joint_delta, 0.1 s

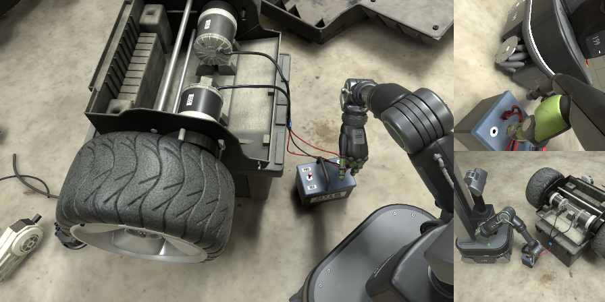R joints 137 -7 -25 103 -142 82 -19, 364 -187 173, 13 24 -96, -88 48 0, 33, tips 26 18 114, 25 85 113, 6 50 63, -12 48 56, -38 111 80. Torso joints 27. Camera 172 295 1119, 42 -23 -88, -63 -77 -10

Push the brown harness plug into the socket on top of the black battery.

R533497484507488527498499t500500499i500501500m500500500r500500500
